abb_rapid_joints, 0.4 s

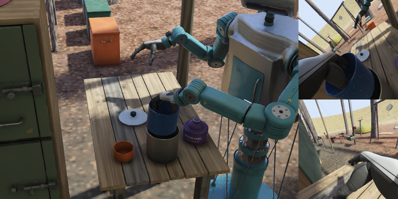R joints -15 28 38 140 28 -70 82, 414 -443 209, 71 33 -62, 42 -91 0, 96, tips 15 -12 123, 21 106 124, 4 106 125. L joints 80 32 -74 93 88 -50 -17, 526 15 197, 8 -18 -98, -30 93 -20, 70, tips 15 -13 126, 21 -100 126, 4 -97 127. Torso joints 312. Base. Camera 1117 1037 992, -39 -76 -53, -90 44 2
T_ROB_R: MoveAbsJ [-14.5,28.2,37.6,139.9,27.5,-70.0,81.6], vmax, fine, tool0;
T_ROB_R: g_MoveTo 96.0;
T_ROB_R: Set_thumb [15.0,-12.0,123.1];
T_ROB_R: Set_index [21.2,105.7,124.2];
T_ROB_R: Set_middle [4.0,106.3,125.3];
T_ROB_L: MoveAbsJ [80.1,31.6,-74.5,93.1,87.8,-49.9,-17.2], vmax, fine, tool0;
T_ROB_L: g_MoveTo 70.2;
T_ROB_L: Set_thumb [15.3,-13.0,125.7];
T_ROB_L: Set_index [21.0,-99.7,125.7];
T_ROB_L: Set_middle [4.3,-96.7,126.7];
Set_torso [312.5];
Set_base [0.0,0.0,0.0];

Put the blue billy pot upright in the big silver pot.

T_ROB_R: MoveAbsJ [-14.6,28.1,37.5,139.9,27.5,-69.9,81.5], vmax, fine, tool0;
T_ROB_R: Set_index [21.2,105.6,124.3];
T_ROB_L: MoveAbsJ [81.0,30.2,-76.4,91.4,87.8,-52.4,-16.3], vmax, fine, tool0;
T_ROB_L: g_MoveTo 96.0;
T_ROB_L: Set_thumb [18.2,17.2,119.8];
T_ROB_L: Set_index [21.0,-98.9,125.7];
T_ROB_L: Set_middle [2.1,-132.4,114.2];
